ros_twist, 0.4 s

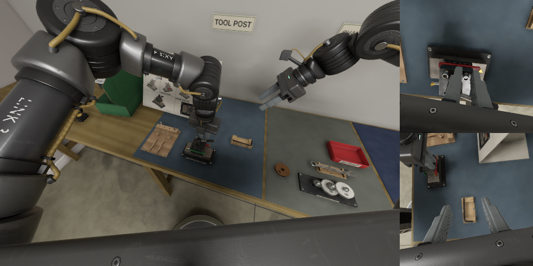R 506 -269 244, 17 55 -82, 96 -30 0, 50. L 463 -50 99, 0 0 -100, -48 -88 0, 15. Base. Head -4 51. Camera 126 -6 558, 62 -5 -78, -8 -100 0

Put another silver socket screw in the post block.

right_twist: {linear: {x: 0.000, y: 0.000, z: 0.000}, angular: {x: 0.00, y: 0.00, z: 0.00}}
right_gripper: {position: 0.050}
left_twist: {linear: {x: 0.003, y: 0.004, z: 0.031}, angular: {x: 0.00, y: 0.00, z: 0.02}}
left_gripper: {position: 0.019}
cmd_vel: {linear: {x: 0.000, y: 0.000}, angular: {z: 0.000}}
head: {pan: 0.00, tilt: 0.00}
